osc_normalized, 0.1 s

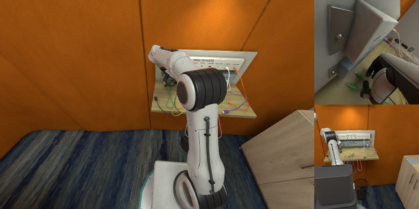R 681 96 902, 4 8 -100, 20 -98 -7, 4, tips 24 48 154, 26 85 156, 8 62 105, -14 57 94, -31 56 84. Base. Camera 20 162 1418, 67 4 -74, 7 -100 0

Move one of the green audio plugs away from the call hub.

[0.021, -0.001, -0.030, -0.006, -0.024, 0.014, 0.94, 0.000, 0.000, 0.000, 0.000, 0.000, 0.000, 0.000, 0.000, 0.000, 0.000, 0.000, 0.000, 0.000, 0.000, 0.000, 0.000, 0.000, 0.000]
